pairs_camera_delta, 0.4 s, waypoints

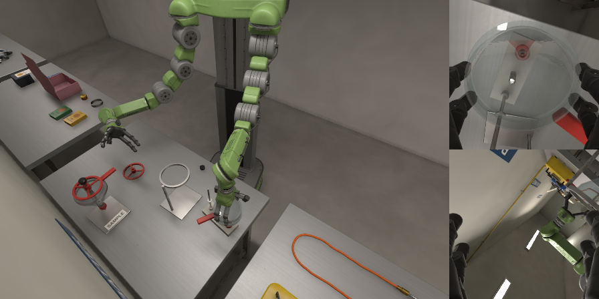R -476 -23 1096, 52 61 -60, 67 14 73, 126, tips 19 -74 147, 18 74 147, -18 74 147, -18 -74 147. L 12 248 994, 4 69 72, -40 67 -62, 106, tips 20 60 147, 18 -61 146, -18 -62 146, -18 60 147. Base. Camera 1073, -4 -68 -73

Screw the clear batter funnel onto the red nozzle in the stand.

R: position x=+0 y=+3 z=-1 rotation rx=+0.2 ry=+0.0 rz=+0.0 thumb thumb_x=+0 thumb_y=+0 thumb_z=+0 ring ring_x=+0 ring_y=+1 ring_z=+0 | L: position x=+3 y=+15 z=+23 rotation rx=+1.0 ry=+19.2 rz=+20.6 grip=-15 thumb thumb_x=-1 thumb_y=-53 thumb_z=-6 index index_x=+1 index_y=+78 index_z=-22 middle middle_x=+1 middle_y=+78 middle_z=-21 ring ring_x=+1 ring_y=-77 ring_z=-22 | base forward=+0 left=+0 turn_left=+0.0
